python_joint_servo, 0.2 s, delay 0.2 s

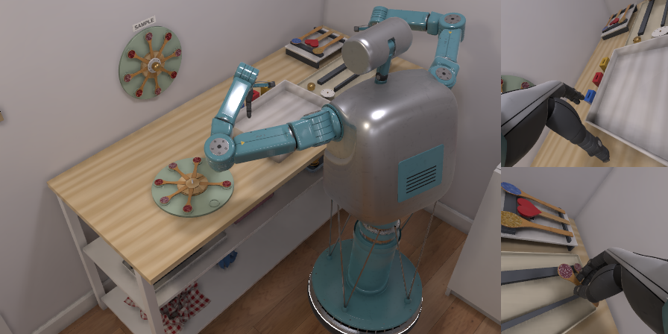R joints 121 54 -111 91 63 -71 75, 637 -382 909, 0 -1 -100, 85 -53 0, 6, tips 16 36 124, 24 58 125, 7 56 125. L joints 65 78 -28 132 79 -82 35, 456 304 972, 0 0 -100, -97 26 0, 96, tips 15 12 123, 21 -106 124, 4 -106 125. Torso joints 189. Base. Camera -925 999 2120, 65 -33 -68, -47 -88 -2
right.servo_j([2.106, 0.950, -1.936, 1.591, 1.108, -1.232, 1.309])
right.gripper.move(0.006)
right.move_thumb(0.016, 0.036, 0.124)
right.move_index(0.024, 0.058, 0.125)
right.move_middle(0.007, 0.056, 0.125)
left.servo_j([1.129, 1.353, -0.495, 2.309, 1.372, -1.433, 0.607])
left.gripper.move(0.096)
left.move_thumb(0.015, 0.012, 0.123)
left.move_index(0.021, -0.106, 0.124)
left.move_middle(0.004, -0.106, 0.125)
torso.move(0.189)
base.move(0.000, 0.000, 0.000)

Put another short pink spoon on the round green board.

right.servo_j([2.161, 1.049, -1.946, 1.727, 1.155, -1.136, 1.100])
right.gripper.move(0.000)
right.move_thumb(0.016, 0.050, 0.119)
right.move_index(0.023, 0.053, 0.123)
right.move_middle(0.006, 0.049, 0.122)
left.servo_j([1.132, 1.353, -0.494, 2.310, 1.373, -1.436, 0.608])
